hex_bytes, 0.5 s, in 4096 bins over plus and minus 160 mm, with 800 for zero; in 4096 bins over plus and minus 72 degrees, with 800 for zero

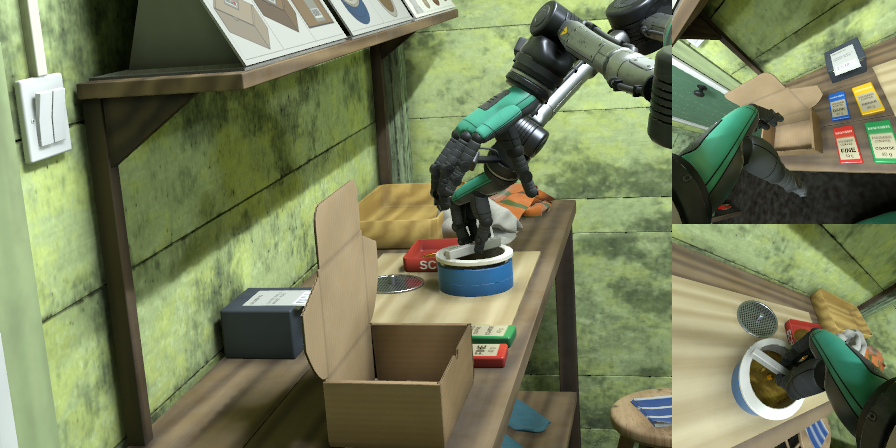R 189 455 1806, -1 100 1, -63 -2 77, 6, tips 13 36 123, 17 57 125, 5 57 125, -13 56 122, -27 53 109. L 167 283 1394, 0 100 0, 99 0 14, 96, tips 15 12 123, 21 -106 124, 4 -106 125, -13 -107 122, -28 -104 102. Camera 532, -2 21 98, 100 8 0

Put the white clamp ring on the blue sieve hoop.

7F57E87F88077EAB9CFFF8008008008008008008008008008008008007EE808803803800800800800800000800800800800800800800800800800800800800800800
